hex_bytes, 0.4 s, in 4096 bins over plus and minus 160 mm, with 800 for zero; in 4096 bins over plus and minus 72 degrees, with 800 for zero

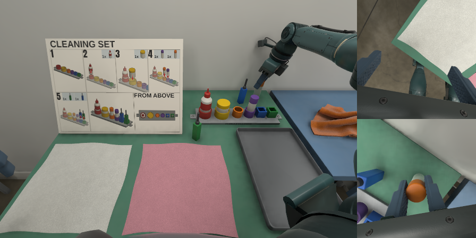R 334 368 625, -17 97 18, 70 -1 72, 27. L -359 270 143, 0 100 0, 91 0 42, 110. Base. Head -25 42. Camera 434, 0 67 74, 100 0 0

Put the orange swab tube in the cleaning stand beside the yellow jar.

8AD808576800800800CFE800800800800800800000800800800800800
